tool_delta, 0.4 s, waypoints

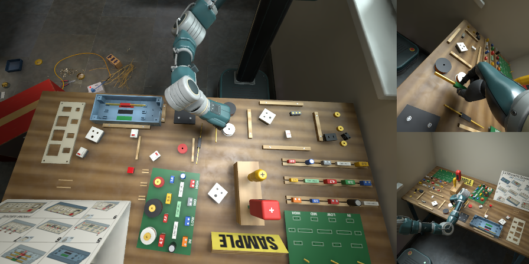R 68 606 253, 1 100 -1, 100 -1 -7, 0, tips 15 36 124, 16 57 126, 7 45 62, -10 42 56, -22 42 51. Base. Camera 667, 0 95 33, 100 -1 0

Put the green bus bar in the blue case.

R497500502500500500499t503518494i503483493m500500500r500499500l500500500 B504500501
